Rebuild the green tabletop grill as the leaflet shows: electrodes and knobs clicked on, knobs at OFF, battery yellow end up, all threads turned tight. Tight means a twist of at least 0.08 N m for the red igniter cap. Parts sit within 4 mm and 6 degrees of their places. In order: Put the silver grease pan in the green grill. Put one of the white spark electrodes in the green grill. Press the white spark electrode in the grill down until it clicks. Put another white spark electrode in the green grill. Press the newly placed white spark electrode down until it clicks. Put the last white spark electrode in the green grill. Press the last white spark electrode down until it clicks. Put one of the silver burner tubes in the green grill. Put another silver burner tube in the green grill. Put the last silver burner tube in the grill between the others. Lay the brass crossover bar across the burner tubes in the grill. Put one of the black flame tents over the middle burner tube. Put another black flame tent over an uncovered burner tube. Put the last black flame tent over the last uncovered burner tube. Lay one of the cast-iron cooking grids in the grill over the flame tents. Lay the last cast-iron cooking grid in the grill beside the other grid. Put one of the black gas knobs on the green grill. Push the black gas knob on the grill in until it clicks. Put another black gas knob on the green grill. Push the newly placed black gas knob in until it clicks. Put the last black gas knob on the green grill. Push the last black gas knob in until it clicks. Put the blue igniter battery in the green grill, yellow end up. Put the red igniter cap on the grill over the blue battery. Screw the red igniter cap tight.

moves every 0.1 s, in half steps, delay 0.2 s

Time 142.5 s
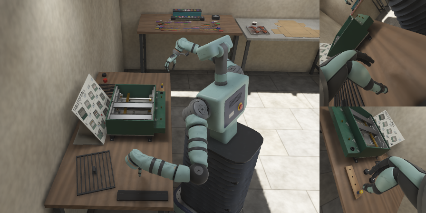C536 R524742697500600500412500452027t512520604i517559605m503559605e608712682 L477774482499600500499500400067t513501605i518421606m503421605e543732442

L519534412
L516526430
L512518451e504510504
L508508474
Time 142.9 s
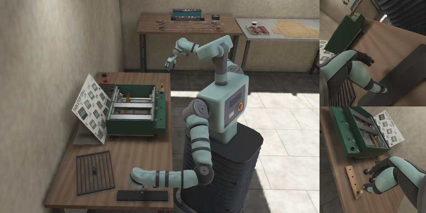C536 R524742697500600500412500452027t512520604i517559605m503559605e608712682 L481781463500600501499501400067t513501605i518421606m503421605e549732442

hold
hold
L503498500
L503500500
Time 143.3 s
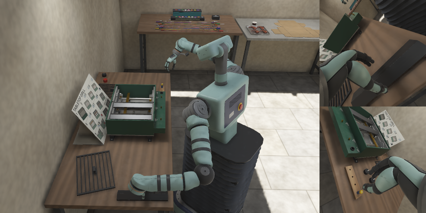C536 R524742697500600500412500452027t512520604i517559605m503559605e608712682 L482783458500600500499500400067t513501605i518421606m503421605e550733442

L501508499
L499518499
L497524500501498499500
L499524499
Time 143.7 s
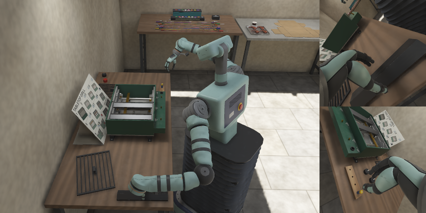C536 R524742697500600500412500452027t512520604i517559605m503559605e608712682 L482785458500600500499500400067t513501605i518421606m503421605e550734443

L499522499
L500520500
L500510500
hold
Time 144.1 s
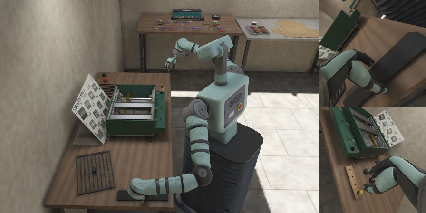C536 R524742697500600500412500452027t512520604i517559605m503559605e608712682 L481791458501600500500500400067t513501605i518421606m503421605e548737444

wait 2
Lt500496500i500504500m500505500
hold
Lt500496500i500504500m500505500
Lt500496500i500504500m500505500
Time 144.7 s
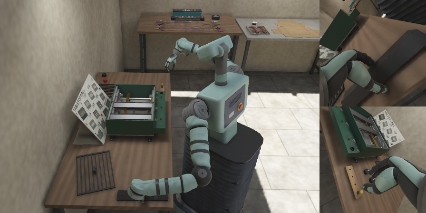C536 R524742697500600500412500452027t512520604i517559605m503559605e608712682 L481792458500600500500500400066t513500605i518422606m504421605e548738445

Lt500496500i500504500m500505500
Lt500496500i500504500m500505500
Lt500496500i500504500m500505500
Lt500499500i500501500m500501500
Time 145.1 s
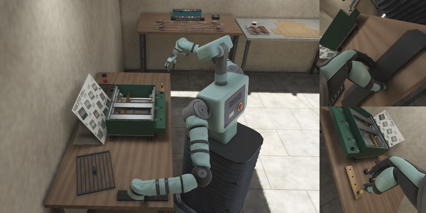C536 R524742697500600500412500452027t512520604i517559605m503559605e608712682 L481792458500600500500500400055t513495605i518427606m504427605e548738445

Lt500493500i500503500m500502500
Lt500488500i500507500m500503500
L503488500t501486499i500508499m500504499
L503468500t501486499i500509499m500506499
L498456514
L493456540
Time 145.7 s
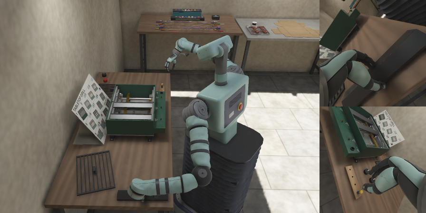C536 R524742697500600500412500452027t512520604i517559605m503559605e608712682 L481790458501600500500500400052t513493605i518429605m504429605e548738444

L486456566
L482458584
L481458594e472502501
L480458596e463500501
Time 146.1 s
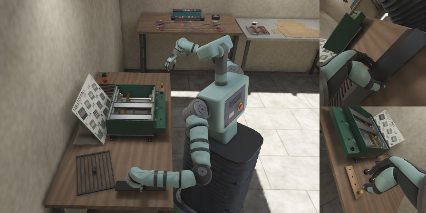C536 R524742697500600500412500452027t512520604i517559605m503559605e608712682 L478781468500600500500500400051t513493605i518430605m504429605e547733442

L480458596e453494500
L482456595e446492502
L481456597e441494505
L480456596
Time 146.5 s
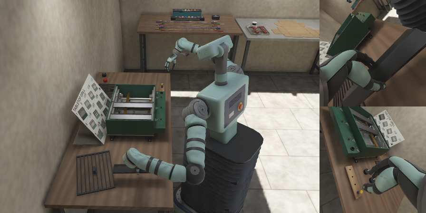C536 R524742697500600500412500452027t512520604i517559605m503559605e608712682 L473773489501600500500500400051t513493605i518430605m504429605e539732442

L481456594
L482456595
L482456595
L484454597
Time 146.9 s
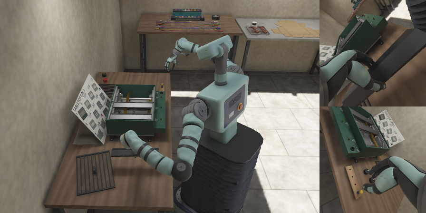C536 R524742697500600500412500452027t512520604i517559605m503559605e608712682 L469764511501600499500499400051t513493605i518430605m504429605e525729444

L484454597501502501500
L484454597
L485456598e413458553
L487458600
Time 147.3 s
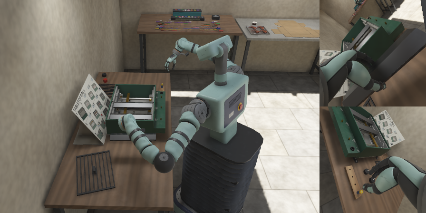C536 R524742697500600500412500452027t512520604i517559605m503559605e608712682 L465755532501600499499499400051t513493605i518430605m504429605e507722449

L487466600
L487474600e425466575
L487482602e430508585
L488490604
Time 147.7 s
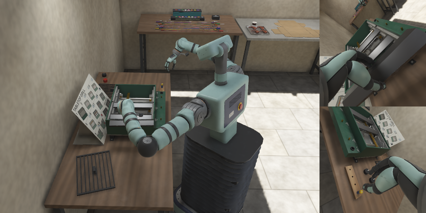C536 R524742697500600500412500452027t512520604i517559605m503559605e608711682 L462749554501600499498499400051t513493605i518430605m504429605e488711462

L491492606
L496494608
L497494606
L498496608
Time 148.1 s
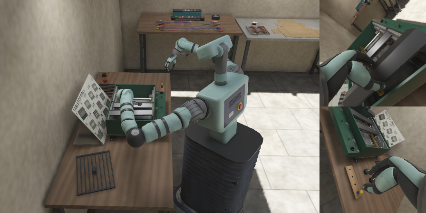C536 R524742697500600500412500452027t512520604i517559605m503559605e608712682 L459748576501600499499499400051t513493605i518430605m504429605e475715481

L498496608
L500496609
L501498608
L503498606
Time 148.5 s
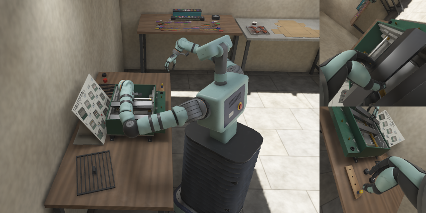C536 R524742698500600500412500452027t512520604i517559605m503559605e608712682 L458748597501600499499499400051t513493605i518430605m504429605e468721504

L504496605
L505496606
L507498604501502501500
L507500599
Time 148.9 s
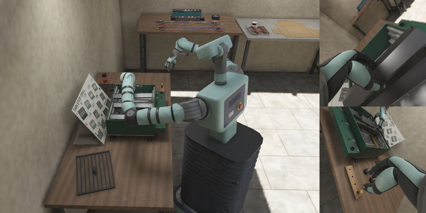C536 R524742698500600500412500452027t512520604i517559605m503559605e608712682 L458748620501600499499499400051t513493605i518430605m504429605e467723527

L506504579
L506512549
L504512523
hold
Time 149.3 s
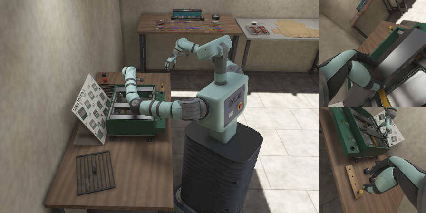C536 R524742698500600500412500452027t512520604i517559605m503559605e608711682 L460750643502600499498499400051t513493605i518430605m504429605e473721548

hold
L500496497
hold
hold
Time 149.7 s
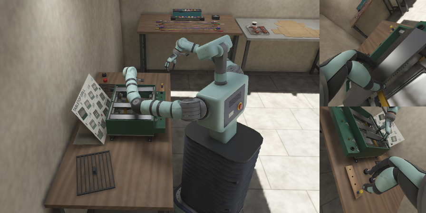C536 R524742698500600500412500452027t512520604i517559605m503559605e608711682 L460752644501600500498500400051t513493605i518430605m504429605e474721551

L504506498500500506500
L504518498500500508500
L501530499
L500534497
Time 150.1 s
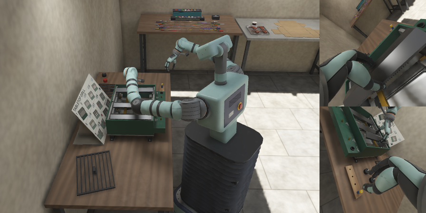C536 R524742698500600500412500452027t512520604i517559605m503559605e608712682 L460753645499600500498500400051t513493605i518430605m504429605e474722551

L501526496
L501518496
L501512496
L503510497t499486499
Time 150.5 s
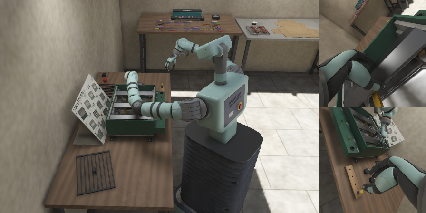C536 R524742698500600500412500452027t512520604i517559605m503559605e608712682 L460760645497600500498500400051t513493605i518430605m504429605e475726551

L503506497
hold
hold
Lt500493500i500504500m500503500
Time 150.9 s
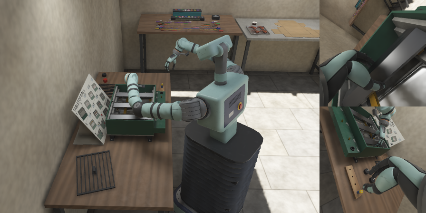C536 R524742698500600500412500452027t512520604i517559605m503559605e608712682 L460763645497600500498500400051t512493605i518430605m504429605e476727551

L500498497500498500500t501500500i500500501m500501500
Lt500501500i500499500m500499500
L501494499t500501500i500498500m500498500
L501480499500502500500t500502500i500498499m500497500
L501462496t500502500i500497500m500497500
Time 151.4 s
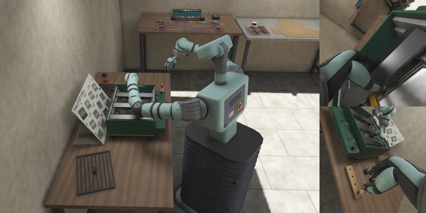C536 R524742698500600500412500452027t512520604i517559605m503559605e608712682 L460763645497600500499500400054t512495605i518428606m504428605e476727551

L501446496t500505500i500493500m500494500
L500440497
L503448497
L503460497
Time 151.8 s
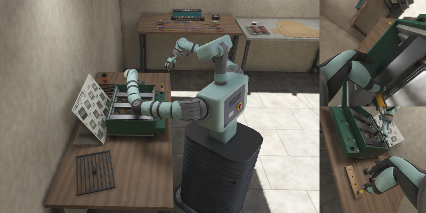C536 R524742698500600500412500452027t512520604i517559605m503559605e608712682 L460755645497600500498500400063t512498605i518423605m504423605e475724551

L500476497
L500490497
hold
hold
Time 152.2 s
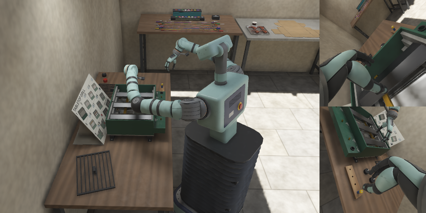C536 R524742698500600500412500452027t512520604i517559605m503559605e608712682 L460748645497600500498500400067t512501605i518421605m503421605e474719552

hold
hold
hold
L501496496
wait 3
Lt500501500i499499500m500505500
Lt500504500i497495500m500522493
Lt501507499i496492499m501535478
Lt501508499i496492499m501534464
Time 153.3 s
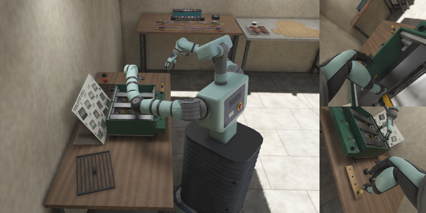C536 R524742698500600500412500452027t512520604i517559605m503559605e608712682 L460748645497600500498500400067t512501605i518420605m504424605e474720551

Lt500506499i498495499m500521466
Lt500504499i498498499
hold
Lm501501496
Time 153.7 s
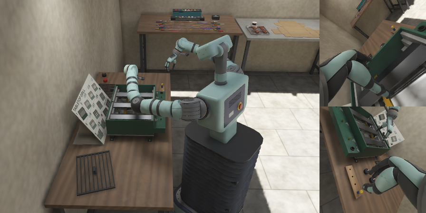C536 R524742698500600500412500452027t512520604i517559605m503559605e608712682 L460748645497600500498500400061t513510603i514411604m504462568e474720551

hold
hold
hold
L493496469500498500500t500490501i500510501
L484496441500496500500t500485502i500516502
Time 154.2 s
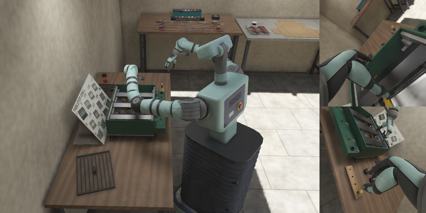C536 R524742698500600500412500452027t512520604i517559605m503559605e608712682 L460748645497600500498500400061t513511603i513411604m505464562e474720551

L476494417500496500500t500484501i500516501
L469494401500496500500t500488500i500506500
L468494394501494499500t500496500i500505500
L468494394500494497500i500501500
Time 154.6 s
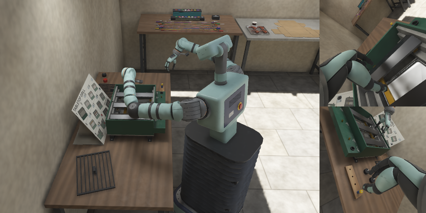C536 R524742698500600500412500452027t512520604i517559605m503559605e608712682 L456748631497600500501500400038t513496605i513427605m505464562e470721541

L469496395499496499500t500496500i500506500
L468496396499496499500t500499500i500502500
L466494395499494499500t500499500i500503500e504498414
L468494394499494499500t500493500i500507500m500500499
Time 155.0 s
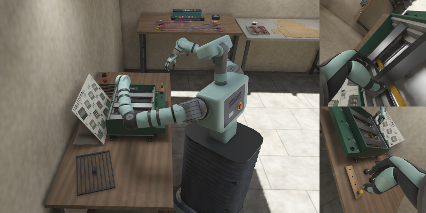C536 R524742698500600500412500452027t512520604i517559605m503559605e608712682 L449747609497600500504500400032t513492605i513431605m505464562e466722519

L468494394499494499500t500499500i499500500m500500501
L468494394500494500500m500500501
L468496394501494499500i500496500m500500501
L468496396499494499500i500498500
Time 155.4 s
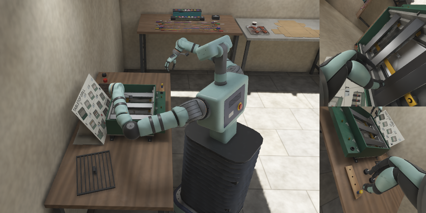C536 R524742698500600500412500452027t512520604i517559605m503559605e608712682 L441746586498600500509500400027t513489605i513434605m505464562e468720499

L468496396499494499500
L468500396499494499500
L469508398499496499500
L471516399500496500500e531492452
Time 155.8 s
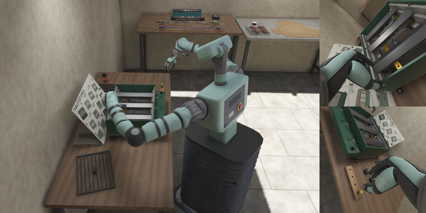C536 R524742697500600500412500452027t512520604i517559605m503559605e608712682 L434746563498600501514501401031t513491605i513431605m505464563e474714481

L472530403500494500500e530504459
L472542406499494499500e526516469
L474550410499494499500
L476558415
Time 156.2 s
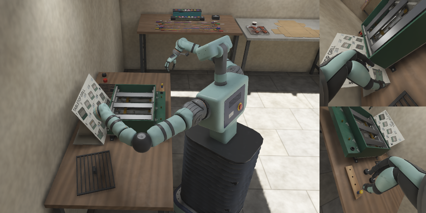C536 R524742697500600500412500452027t512520604i517559605m503559605e608712682 L427752541499600501517501402031t513491605i513431605m505464563e482712469

L476560415499496501500
L476560415499494501500
L477560416499494499500
L476560417499496499500
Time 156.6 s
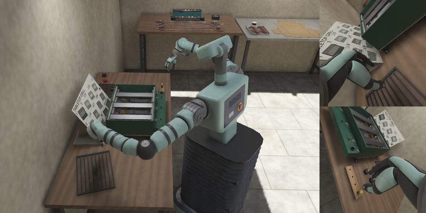C536 R524742697500600500412500452027t512520604i517559605m503559605e608712682 L421765522499600501521501402031t513491605i513431605m505464563e487718464

L476558420497496500500
L479552426497496500500
L484540444499496501500
L490528464
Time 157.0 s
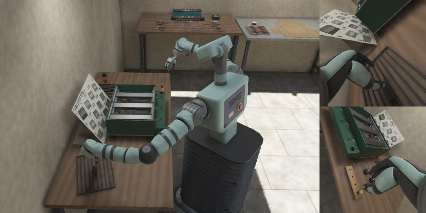C536 R524742697500600500412500452027t512520604i517559605m503559605e608712682 L415778504500600501524501403031t513491605i513431605m505464563e489726465

L498512482
hold
hold
L501496501
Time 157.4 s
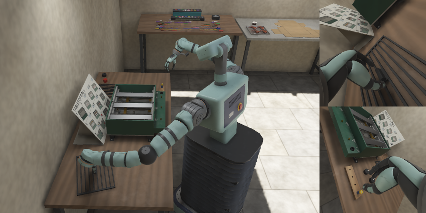C536 R524742697500600500412500452027t512520604i517559605m503559605e608712682 L413784497499600501526501403031t513491605i513431605m505464563e488729467

hold
hold
hold
hold
L504496501
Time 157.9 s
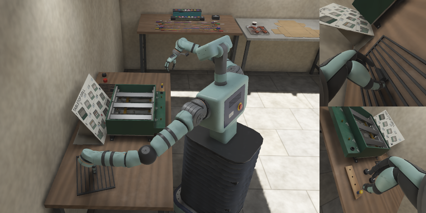C536 R524742697500600500412500452027t512520604i517559605m503559605e608712682 L412784497499600500526501403031t513491605i513431605m505464563e488729468

L503494503
L503494503
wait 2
L501508501
L499520501499500499500
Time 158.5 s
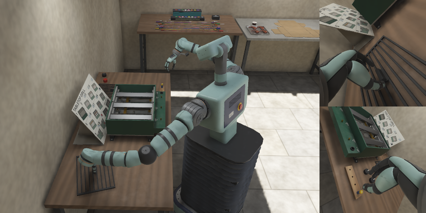C536 R524742697500600500412500452027t512520604i517559605m503559605e608712682 L413783497499600500526500403031t513491605i513431605m505464563e488729467

L499524501
L499520501
L501512501
L503500500500498500500
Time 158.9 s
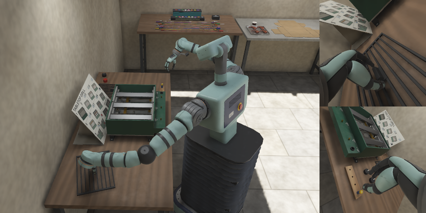C536 R524742697500600500412500452027t512520604i517559605m503559605e608712682 L412788497500600500526500403031t513491605i513431605m505464563e487731470

hold
hold
Lt500497500i500503500
Lt500495500i500505500
Li500505500
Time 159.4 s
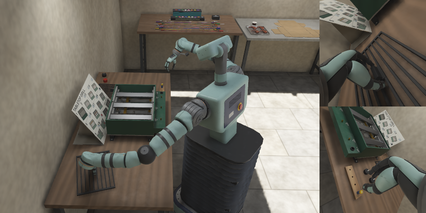C536 R524742697500600500412500452027t512520604i517559605m503559605e608712682 L412789497500600500526500404031t513491605i513431605m505464563e486732471

Lt500496500i500505500
Lt500496500i500505500
Lt500496500i500505500
Lt500496500i500501500
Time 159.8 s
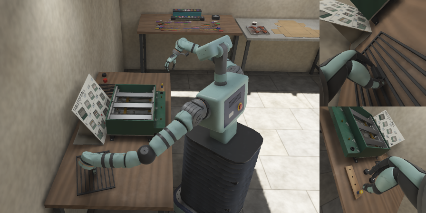C536 R524742697500600500412500452027t512520604i517559605m503559605e608712682 L412789498500600500526500404023t513486605i513437605m505464563e486732471

Lt499498500
Lt500490498i501511498m500500499
Lt502481495i503522494m500500497
Lt502473491i504529490
Lm500500497
Lt502474491i504528490m500500497
hold
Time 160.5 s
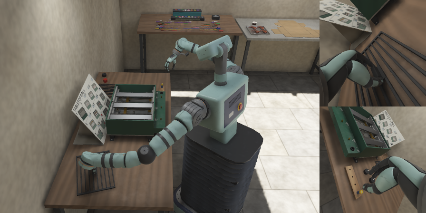C536 R524742697500600500412500452027t512520604i517559605m503559605e608712682 L412789498500600500526500404018t513481604i512439605m505464560e486732471

L503496500m500500497
L503492500
L504474501
L504452504m500500498
L503430511501498501500
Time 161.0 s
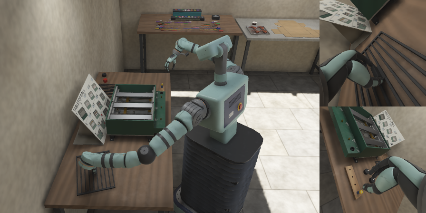C536 R524742697500600500412500452027t512520604i517559605m503559605e608712682 L412789497500600500526500404017t513481604i513439605m505463557e486732471

L504408520500496500500
L502394527500494500500t504474491m500499498
L501388531501492501500e491442489
L501388531500492500500e493438493
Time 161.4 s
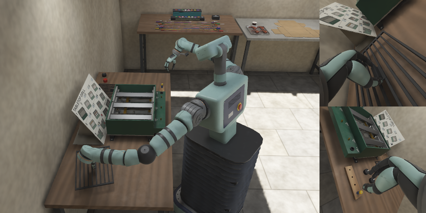C536 R523742697500600500412500452027t512520604i517559605m503559605e608712682 L412778500501600500528499404018t512481604i514439606m505463555e487726466

L501384531500492500500e490438499
L503384532500492500500e492436503
L501382534501490501500e489440509
L504384534503490500500e489442515
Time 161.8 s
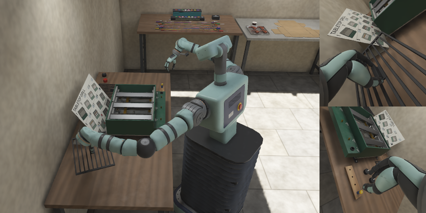C536 R523742697500600500412500452027t512520604i517559605m503559605e608712682 L411755506500600499534499406018t514482605i514439605m505462553e486713464

L506384535501490501500e487438517
L504388542500490500500e488442525
L503396552500486500500e483458530
L506414571500480500500
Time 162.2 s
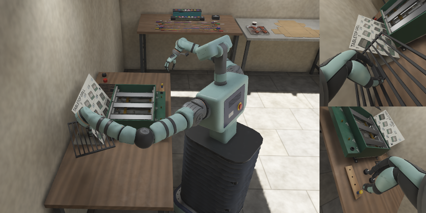C536 R523742697500600500412500452027t512520604i517559605m503559605e608711682 L410732514500600500541500409018t514482605i514439605m505462553e485699466

L508432589501474501500
L512456601501470501500
L518474610501466501500
L525484611503464503500
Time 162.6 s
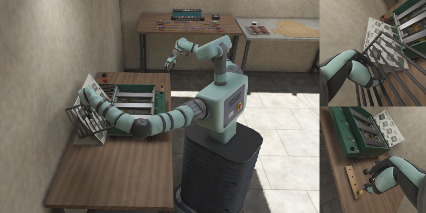C536 R523742697500600500412500452027t512520604i517559605m503559605e608712682 L410716526501600499551499414018t514482605i514439605m505462553e480693473

L535488609503464503500
L546492603501462501500
L556496593501462501500
L565510582501462501500
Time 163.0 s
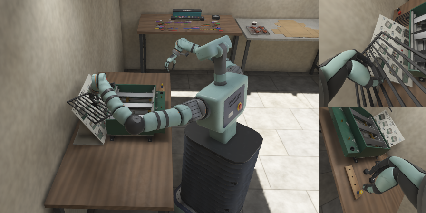C536 R523742697500600500412500452027t512520604i517559605m503559605e608712682 L414713553501600499574499433018t514482605i514439605m505462553e474695482

L572526575503462500500
L577540564503464500500
L581550554503466500500
L582552544501468499500
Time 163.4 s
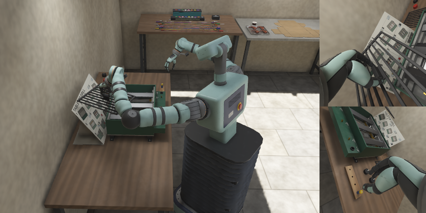C536 R524742698500600500412500452027t512520604i517559605m503559605e608712682 L427718572500600499590500457018t514482605i514439605m505462553e469696493

L584552539501468499500
L581550534501470499500
L575546528501474499500
L562540522500478500500
